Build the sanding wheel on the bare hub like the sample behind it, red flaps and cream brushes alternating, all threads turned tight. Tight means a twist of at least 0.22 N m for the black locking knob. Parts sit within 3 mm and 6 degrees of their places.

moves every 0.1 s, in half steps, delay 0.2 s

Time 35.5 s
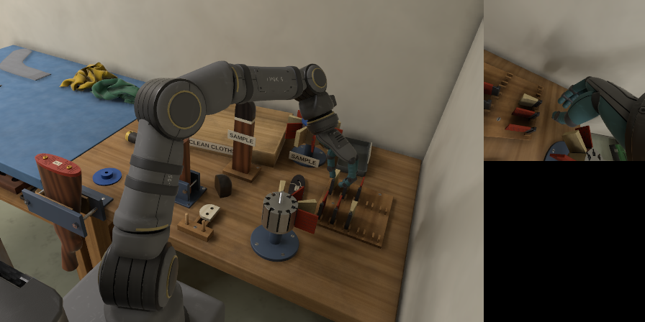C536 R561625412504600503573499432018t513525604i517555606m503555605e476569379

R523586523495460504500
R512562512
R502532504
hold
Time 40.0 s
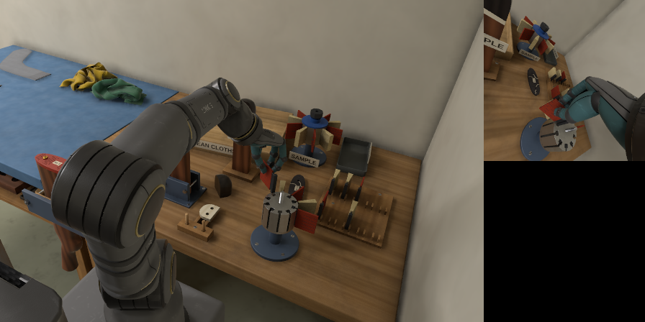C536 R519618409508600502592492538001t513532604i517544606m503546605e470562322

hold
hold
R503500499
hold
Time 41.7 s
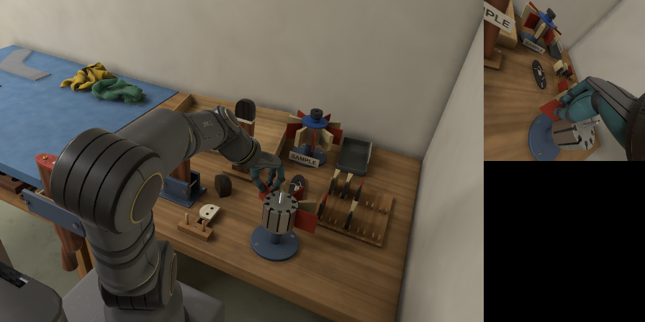C536 R520631408508600502592492538001t513532604i517544606m503546605e469561325

hold
hold
hold
R502498501
R503498502
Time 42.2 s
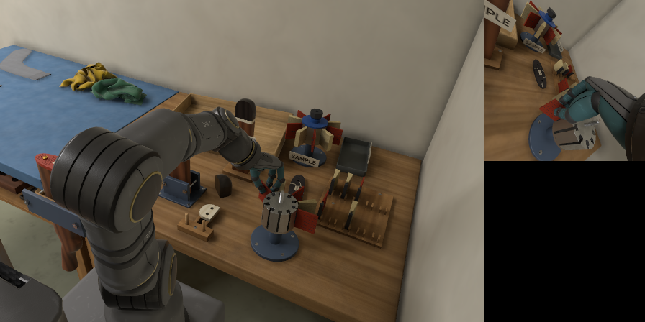C536 R520631408508600502592492538001t513532604i517544606m503546605e469561325

hold
Rt500505498m500499500
hold
hold
Rt500503500i500498500
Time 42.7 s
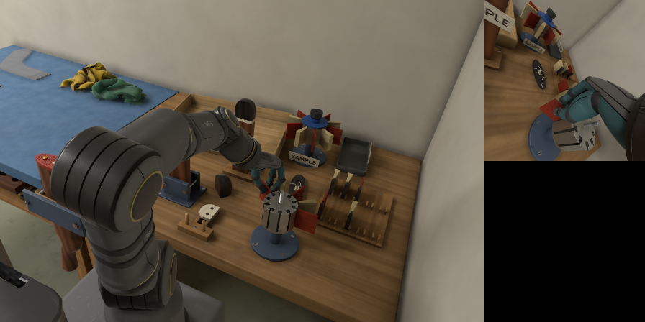C536 R520631409508600502592492538001t513532604i517544606m503546605e469561325

R502496501t501500500i500501500m500500499
R502486501t500499500i500501500m500501500
R504474500500502500500t500498500i500501499m500502500
R527456502500512500500t500498499i500505500m500503500
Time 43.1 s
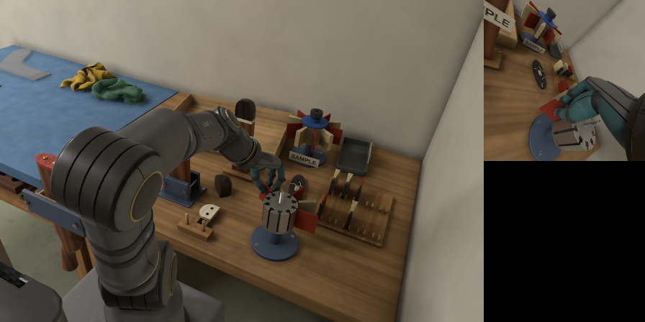C536 R520631409508600502592492538002t513531604i518545606m503546605e469561325

R555446505499524502500t500498500i500506500m500504500
R594456507500542504500t500492500i500516500m500509500
R626474512500556504500t500497499i500510499m500509500
R643494514501564505500t500499499i500512499
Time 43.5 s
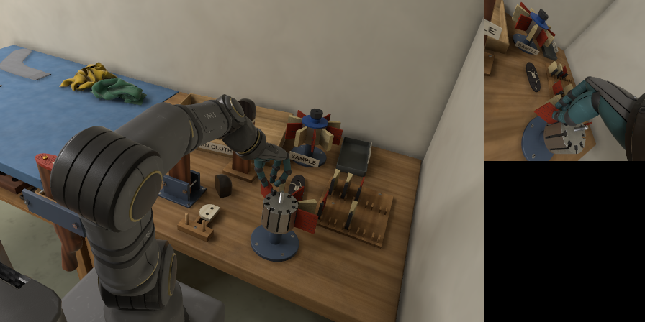C536 R525623409507600501595493530016t513518606i517545606m503549605e469560330

R646504513501566505500t500500499i500505499
R645522510501566505500t500501500
R644546509502564504500
R629578510502558504500
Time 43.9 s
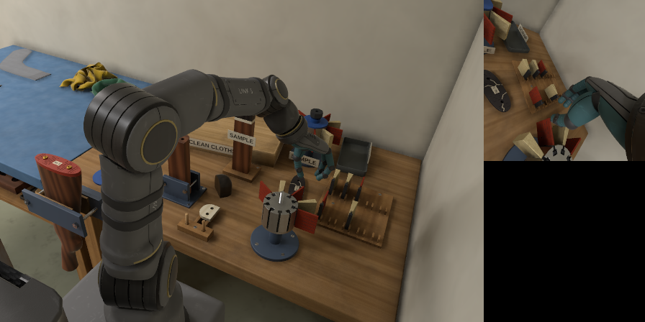C536 R549622411503600499600497492025t513520604i517557606m503558605e472560357

R607596508502548501500t500501500
R567588505502530501500
R532562501501516498500
R510530499
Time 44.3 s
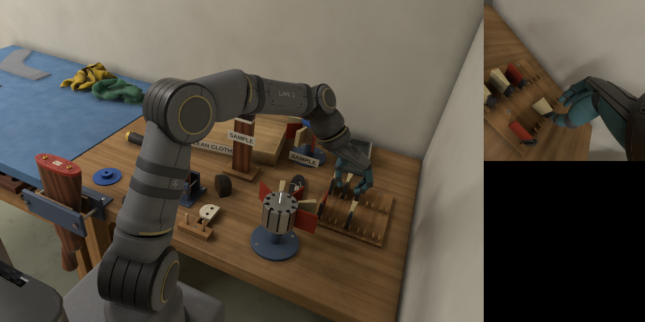C536 R571635413500600499591500459024t513521604i517557605m503558605e484572380

hold
hold
hold
R500510500t500502500i500497500m500498500
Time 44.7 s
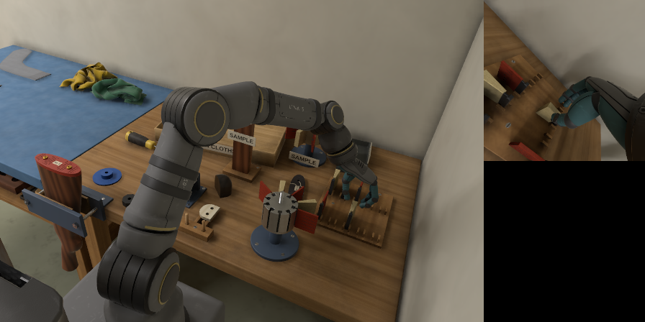C536 R573640413500600500589499455024t513521604i517557605m503558605e485573382

R501520498502500501500t500504500i500495500m500496500
R501532498t500504500i500495500
R501536498t500504500i500495500m500496500
R500526500t500504500i500494500m500496500
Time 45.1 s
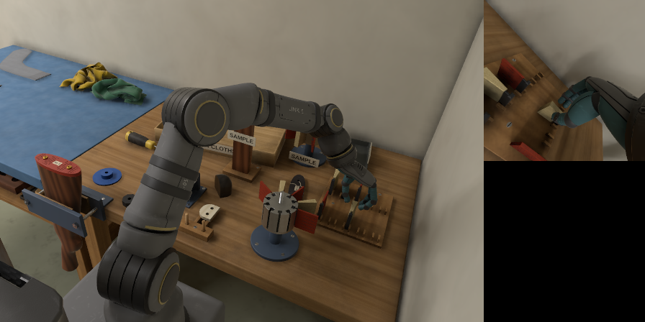C536 R573643413500600500589500455018t513524604i517553605m503555605e485574382

R500514500i500494500m500496500
Rt500504500i500494500m500496500
Rt500504500i500495500m500495500
R500496500t500499500i500499499
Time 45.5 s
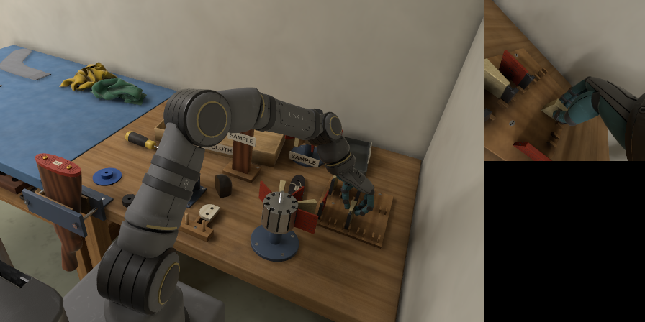C536 R573647413500600500589500455010t513527604i517548606m503550605e485575383

R502488501m500495500
R502462501m500495500
R501430498500498500500m500495500
R493402496500490500500t500507498i500496499m500500499
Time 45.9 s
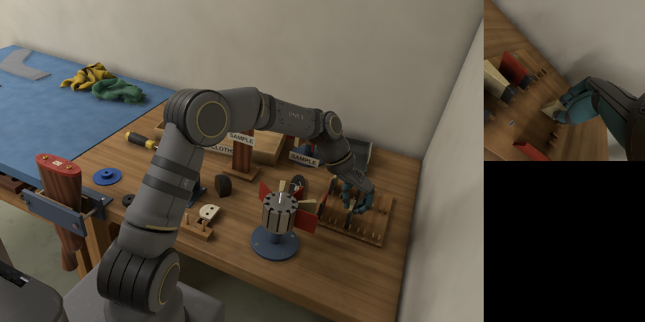C536 R573645413500600500589500455009t513525605i517547605m503545605e485574383

R485386491500476500500t500512497i500493498m500500498
R468380483500456500500t501515495i500492497m501499498
R456380476500436500500t501513496m501497498
R445390472500424500500i499492497
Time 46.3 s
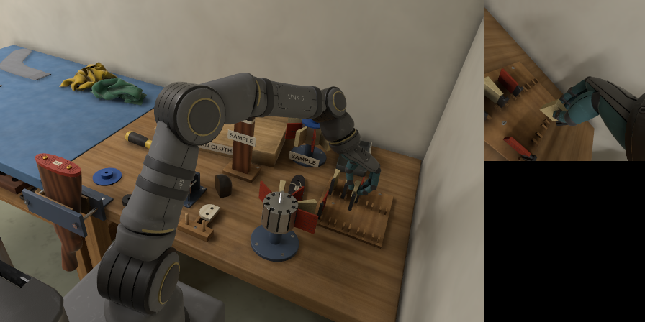C536 R571626412500600500594500467006t512528604i518546605m503546605e481567374

R443404471500420500500m500496498
R442434472499418502500
R445464472499418502500
R444488473500418500500
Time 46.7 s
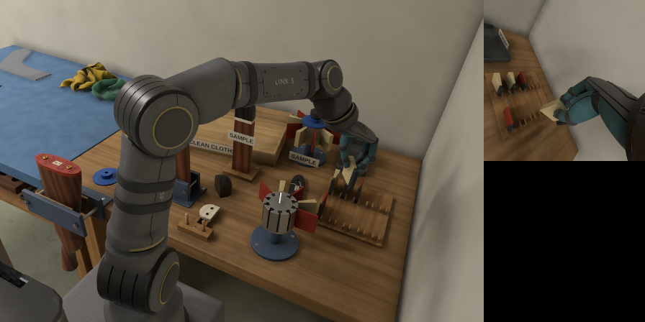C536 R561608407500600501599500515005t513528604i517547605m504546605e473559352

R445496472500420500500
R442500472500418500500
R442500472499418502500e495512422
R442500472500418500500
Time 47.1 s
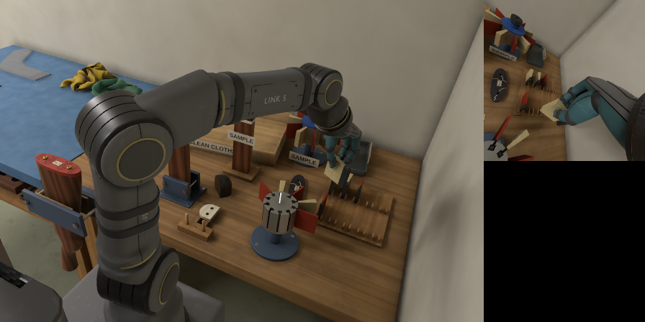C536 R550607401500600501580500560005t512528604i517547605m503546605e468559337

R444500473499418502500
R445500472500418500500
R444500473499418502500
R443500471500418500500
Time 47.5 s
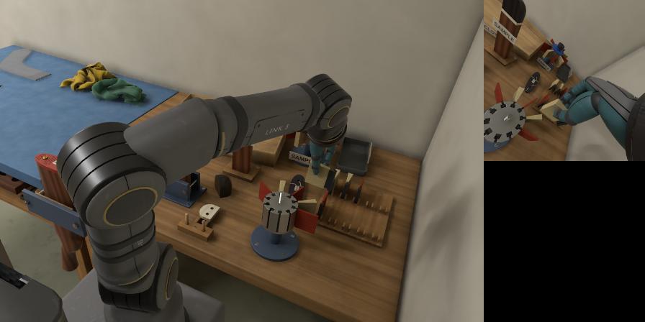C536 R540607396500600501540499592005t512528604i517547605m503546605e470562324

R444500473498418499500
R444500473498418499500
R444500473497418501500e542524465
R443500471499418502500e544526470
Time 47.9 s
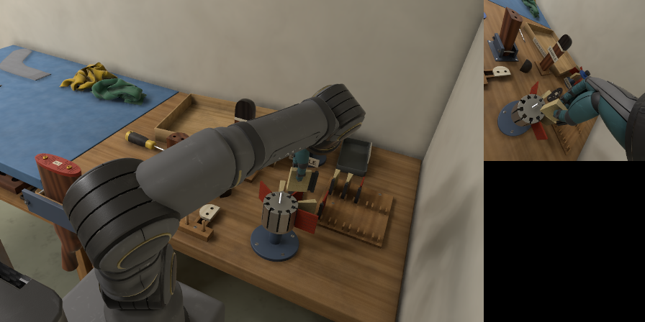C536 R530607391500600501491499600005t512528604i517547605m503546605e475566315

R445506472499418502500e543526475
R448526474500424500500t502511497i500491497
R454546479498434499500
R470554487498456499500
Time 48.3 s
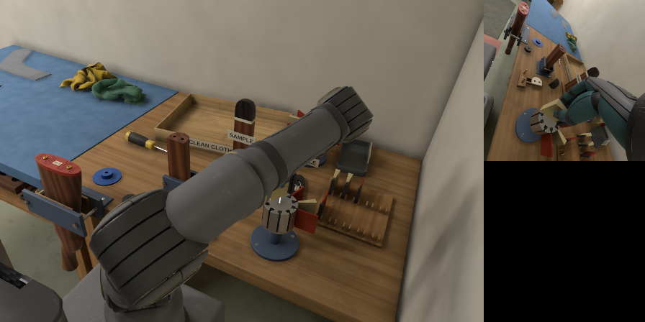C536 R520608386500600501444499583005t513528604i517547605m503546605e483571310

R485546493497476501500
R497528498499492502500
hold
hold
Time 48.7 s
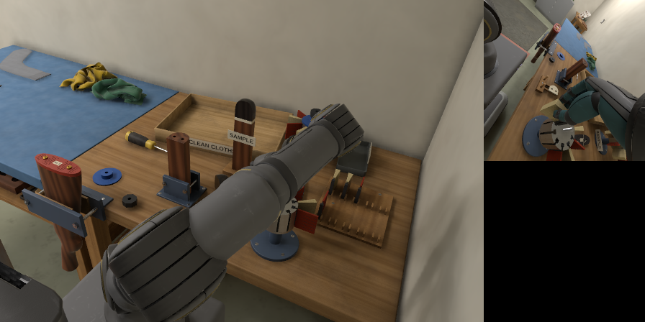C536 R516617384500600500428500570005t513528604i518546605m503546605e486573309

hold
R499502506502504497500
R498504508505506496500
R496506507505506496500
hold
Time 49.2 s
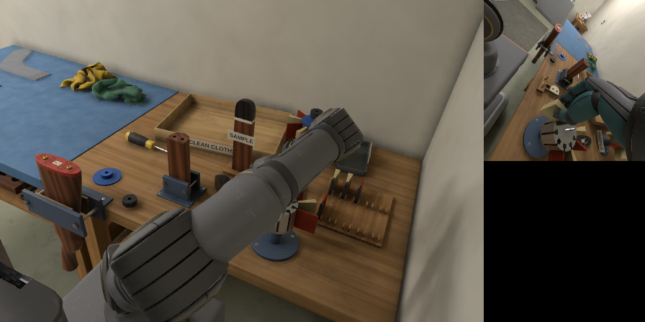C536 R515617384500600501429500570005t513528604i518546605m503546605e485573308

R501508503
R501514503
R502516504
R504514505
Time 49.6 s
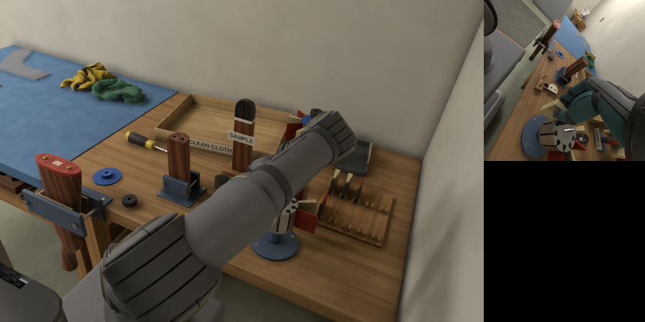C536 R515618385502600503430499572005t513528604i518546605m503546605e484573307

hold
hold
hold
R502508501
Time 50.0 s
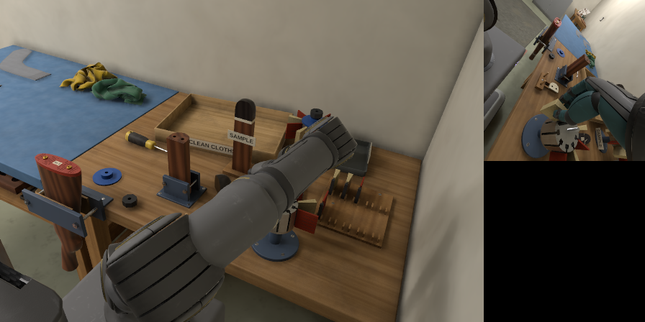C536 R515621385502600503430499572005t513528604i518546605m503546605e485573307

R502518501
R502540501
R501554503
R501552503
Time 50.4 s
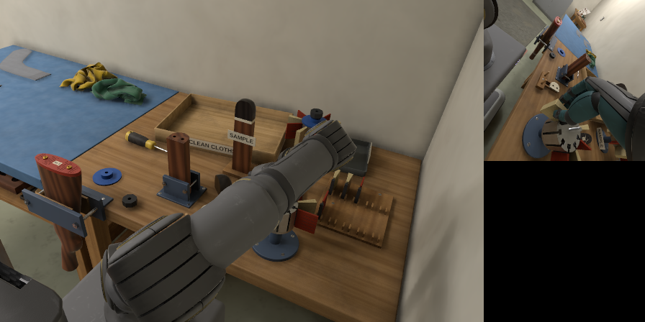C536 R516624385502600503431499572005t513528604i518546605m503546605e485574307

R501536503t503511497i499491496m500497499
R502518501
hold
hold
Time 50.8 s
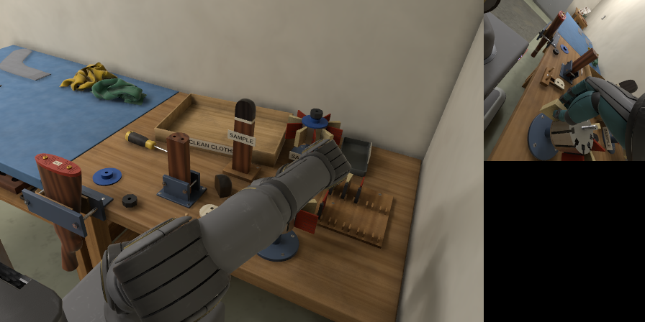C536 R515631385502600503430499572006t513528604i518546605m503546605e487574307

hold
Rt502509497i499493497m500498499
R502496501t501503499i500498499m500499500
R503486502t500499500i500501500m500501500
R506470506t500499500i500501500m500501500
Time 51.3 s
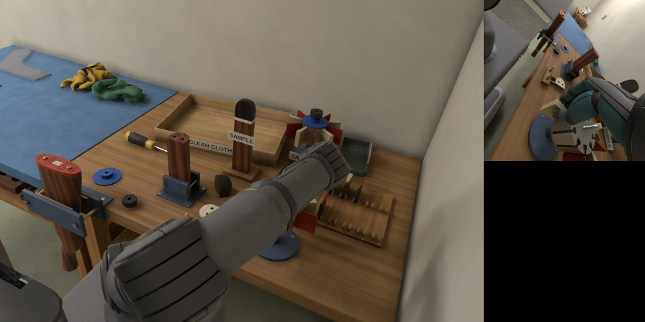C536 R515631385502600503430499572006t513527604i518546605m503546605e487574307

R521442520502496497500t500498500i500502500m500502500
R541420536507490492500t500498500i500502500m500503500
R572424559512484488500t500496500i500506500m500507500
R595448575515478486500t500498500i500506500
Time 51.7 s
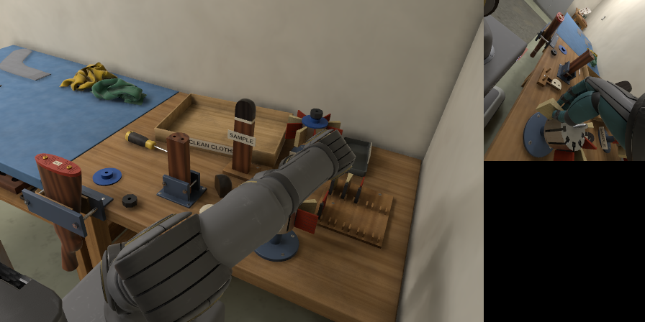C536 R519622388504600504429499570010t513525605i518548605m503548605e488573310

R609480586516476484500m500505500
R614508589519474484500t499501500
R614548589519474484500
R613584588521476485500
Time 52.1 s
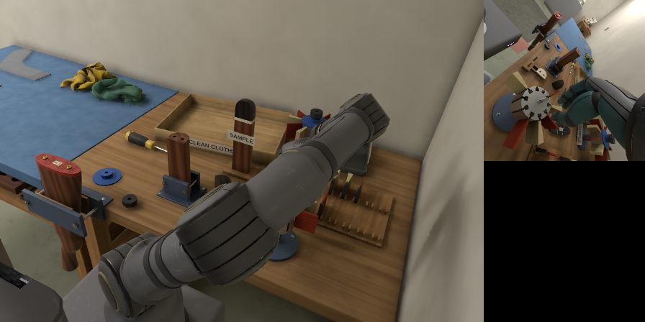C536 R536616402510598515419499559018t513523605i518554605m503554605e504575323

R602610579517478487500
R584614566516482489500
R553594544510488492500
R527564521
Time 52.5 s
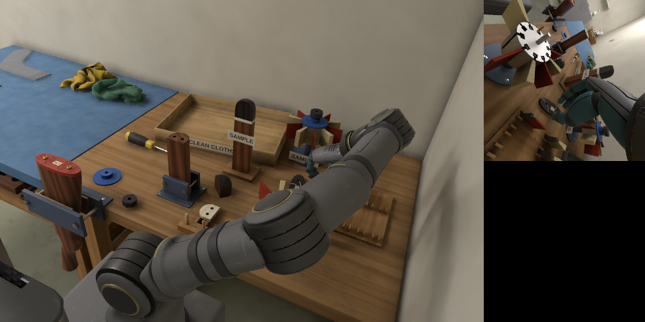C536 R555632417514595528412499547018t513524605i518554605m503554605e521589336

R509532505
R500514500
hold
hold
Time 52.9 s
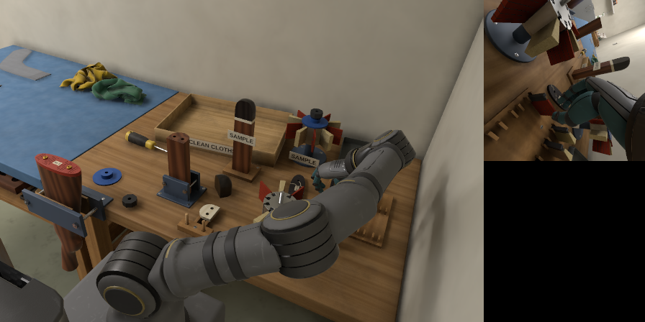C536 R558640420515594530411500545018t513524605i518554605m503554605e524594338

hold
R500508500t500504500i500498500m500497500
R500518500t500506500i500495500m500495500
R500530500
R497534501t500505500i500495500m500495500
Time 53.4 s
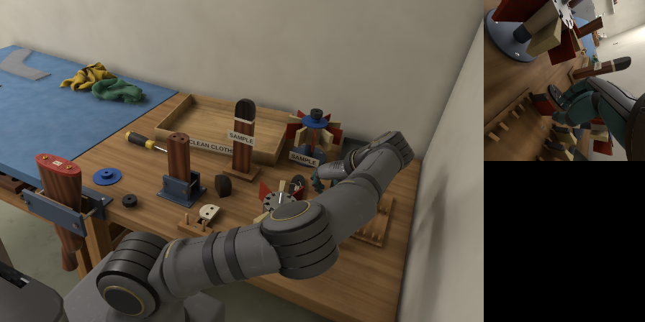C536 R558641420516594530411500545015t513526605i518553605m503553605e524595338

R497526501t500505500i500495500m500495500
Rt500505500i500495500m500495500
Rt500505500i500495500m500495500
Rt500502500m500499500
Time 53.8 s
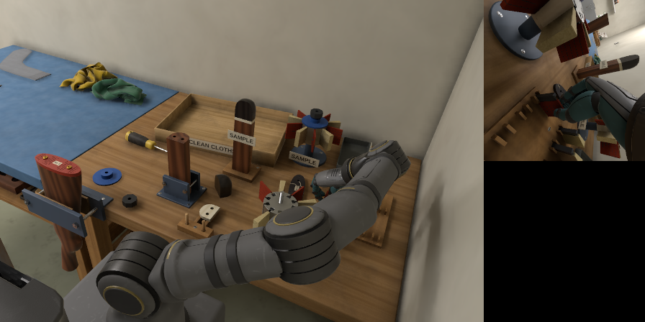C536 R558647420516594530411500545003t513532605i518547605m503547605e525596337

Rt501506498i500497499m500499499
R501492503t501507497
R501468503t501509497i499495498m501496499
R500436500
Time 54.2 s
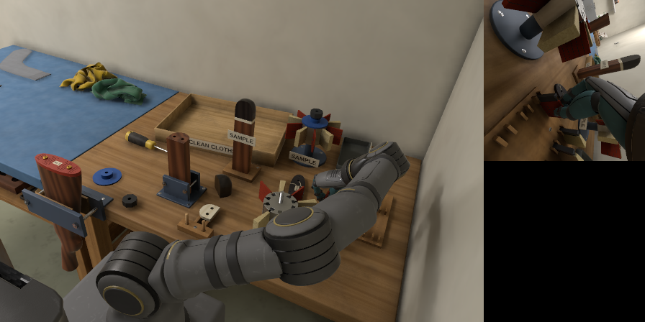C536 R557647420516594530411500545001t513532605i518546606m503546606e525596337

R496408495500506500500
R492390490500518500500
R482380483500540500500
R472378474502560501500e418408446
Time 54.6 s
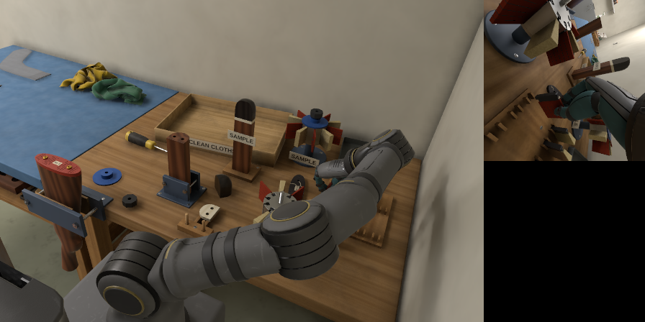C536 R557635419516594530412500547000t513533605i517546606m504545606e522591337

R464384467502574501500
R462398463502580501500
R462428466500582500500
R464462467500582500500
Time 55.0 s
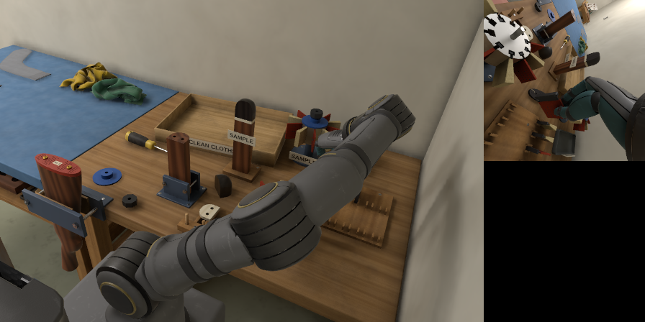C536 R553614414526594523434500576000t513533605i517546606m504545606e505574327

R465488465499582502500
R468500464499582502500
R468502464501582503500
R468502464500582500500
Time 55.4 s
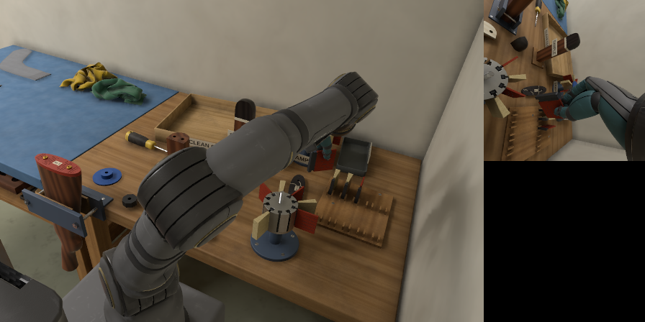C536 R546606407534594507480500598000t513533605i517546606m504545606e480563324

R468500464500582500500
R468498464500582500500
R469498465500582500500
R469498465502582501500
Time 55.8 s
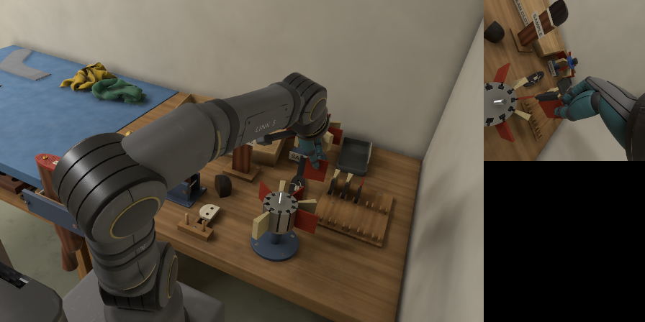C536 R540607400533594490530500595000t513533605i517546606m504545606e464562323

R469498465502584501500e455500517
R469500465499584502500
R470498464500584500500
R470500464500582500500
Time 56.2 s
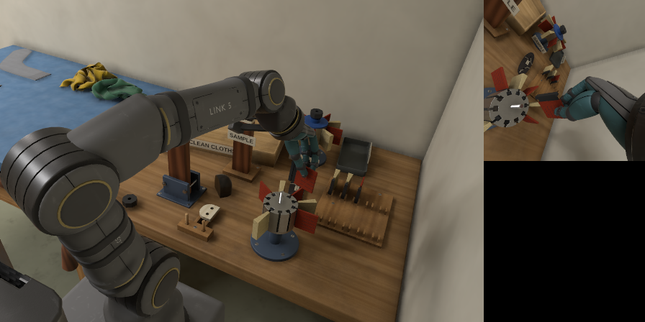C536 R534607393524594475573500569000t513533605i517546606m504545606e455562326

R470500464500582500500
R472506465499582502500
R474526466500576500500
R478546471500568500500
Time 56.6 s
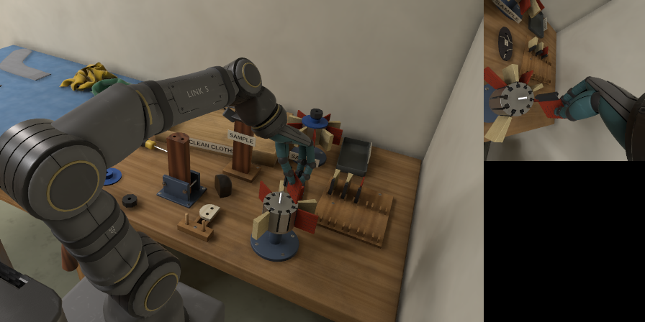C536 R528607386509594467597500525000t513533605i517546606m504545606e452561331

R485554479500546500500
R492546490499526502500
R498528496
hold
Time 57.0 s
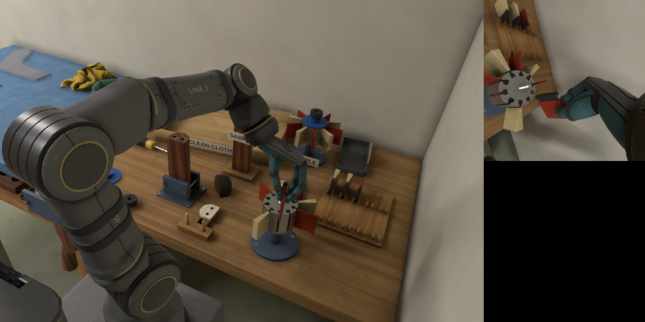C536 R524614381496594466599500487000t513533605i517546606m504545606e454560335

hold
hold
R503504502500492496500
R502506504498486492500
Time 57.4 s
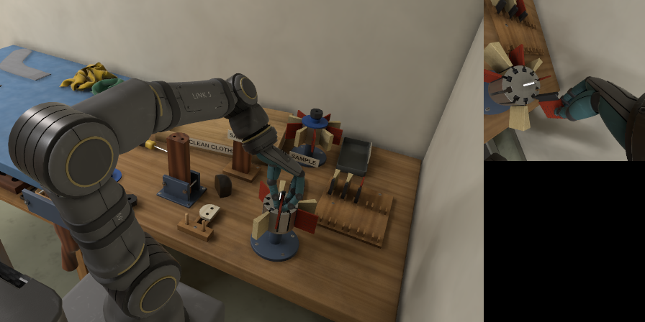C536 R524617380495594466599500485000t513533605i517546606m504545606e454560336

R502506504498486492500
R503504502499490495500
R503508502
R502514501
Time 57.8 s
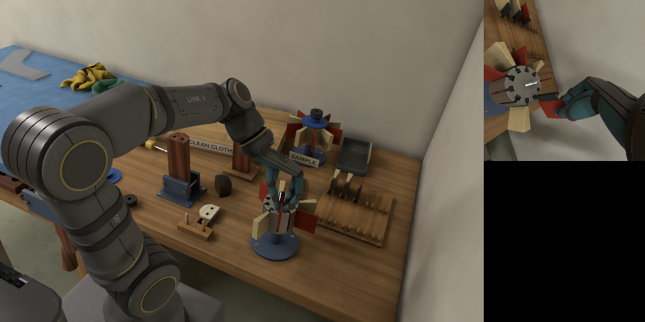C536 R524618381501594465600496492000t513533605i517546606m504545606e453560334

R502516504
R501512505
R501508505
hold
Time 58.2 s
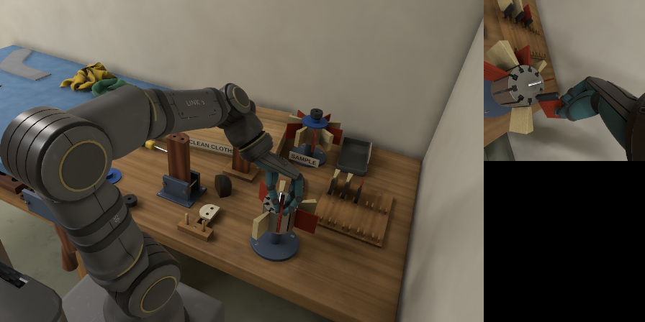C536 R525620381502594465600495493000t513533605i517546606m504545606e453560334

hold
hold
R502506501
R502518501
R503540502
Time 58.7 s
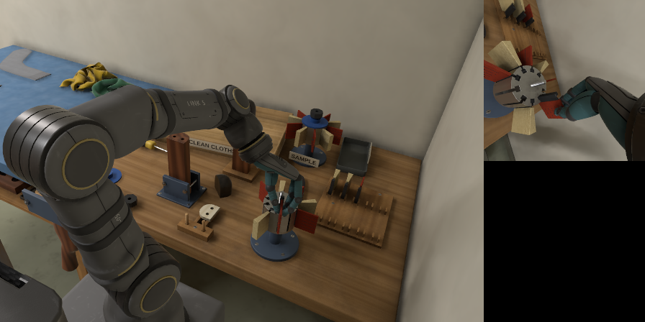C536 R524621382502594465600495493000t513533605i517546606m504545606e453560335

R503554502
R503552502
R501538503
R501520503
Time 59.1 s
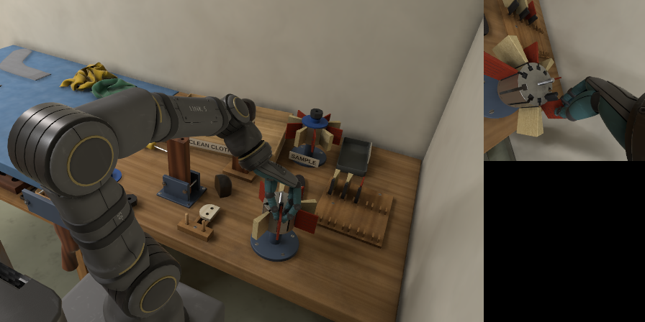C536 R525628381502594465600495493000t512533605i517546606m504545606e455559337

hold
hold
hold
Rt501504499i500497499m500498499
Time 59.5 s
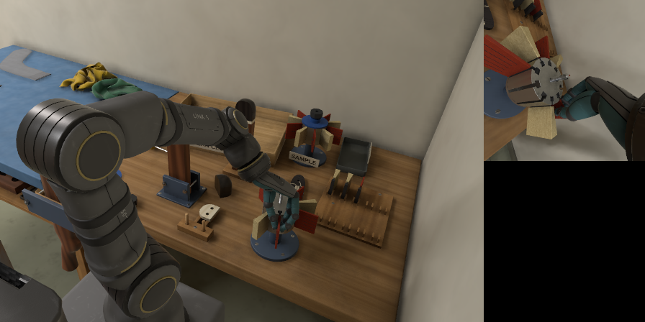C536 R525631382502594465600495493000t512533605i517546606m504545606e456559337

R502496501t501500500i500499500m500499500
R503486502t500499500i500501500m500501500
R506470506t500498500i500502500m500502500
R523446521507504500500t500498500i500503500m500503500
R545428538514508499500t500498500i500503500m500503500
R575440561524514498500t500493499i500508499m500508499
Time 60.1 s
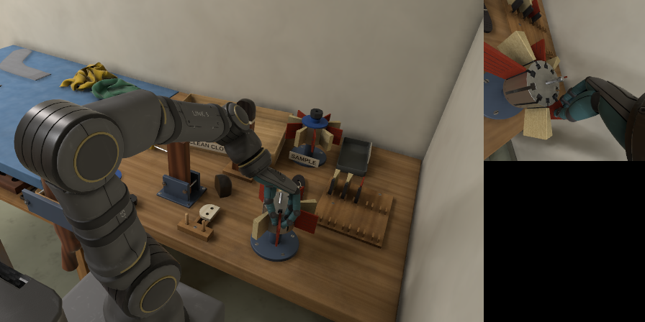C536 R525627383502594466600495493005t512530605i517547606m504547606e455559337

R595464578530518497500
R609488591535520496500t501495499
R612496593536520494500i500502500
R611500595536518494500
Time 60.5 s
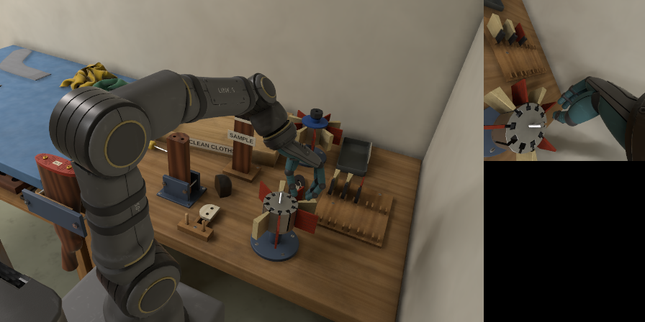C536 R540618396500598482598497482018t512524604i517554605m504554605e466558346

R609502594536518491500
R609504594537518489500
R609510594537520489500
R609536594537520489500
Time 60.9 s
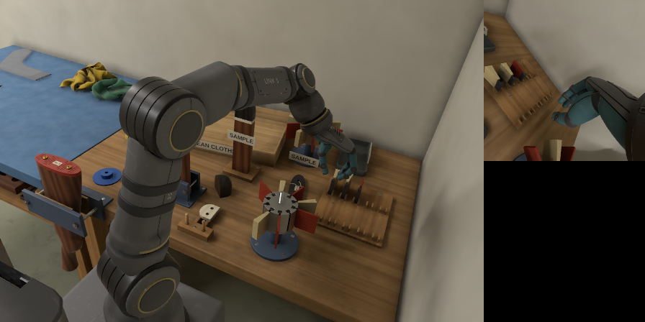C536 R560618414503600503595498470019t513524604i517555605m504555605e481562359

R608566593536518487500
R595596583532516486500
R579606571526512488500
R549590546517508491500
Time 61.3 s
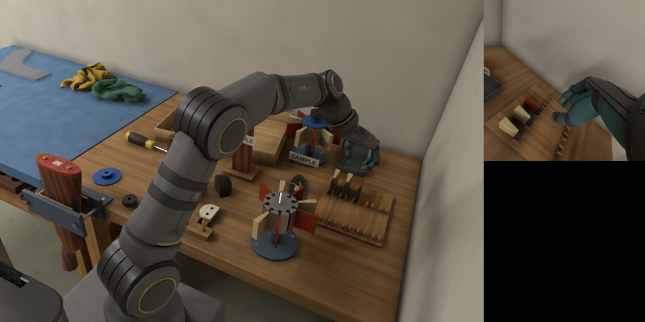C536 R578628431511597523591500459019t513524604i517555605m504555605e495572372

R525564524510504495500
R506532506
hold
hold
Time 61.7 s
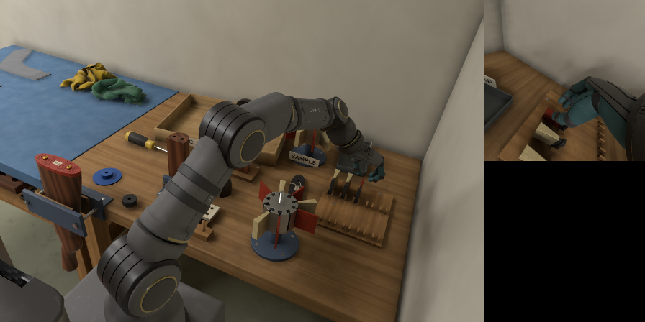C536 R585641437515594530589500455019t513524604i517555605m504555605e500579378

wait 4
R498500499
hold
hold
R500500500
hold
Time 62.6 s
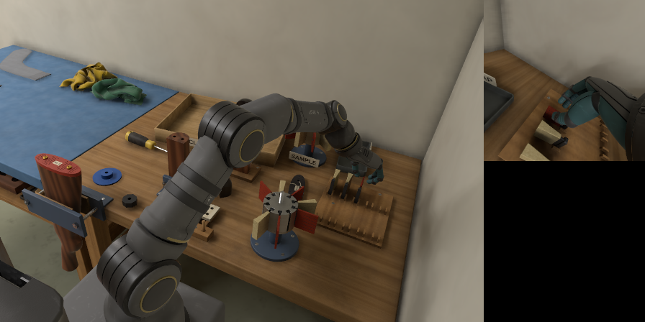C536 R585641437515594531589500455019t513524604i517555605m504555605e499578377

R502502501t500502500i500498500m500497500
R502508501t500504500i500496500m500495500
R500518500
R500528500t500503500i500496500m500495500
R501534498499498502500t500503500i500496500m500495500
R503526499t500503500i500496500m500495500
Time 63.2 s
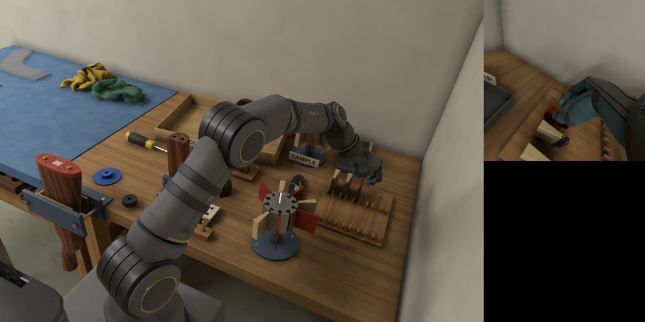C536 R585643437515594531589500455012t513527604i517551605m504551605e500579378

Rt499503500i500495500m500495500
R500502500t499503500i500495500m500495500
Rt500503500i500495500
Rt500501500i500498500m500499499
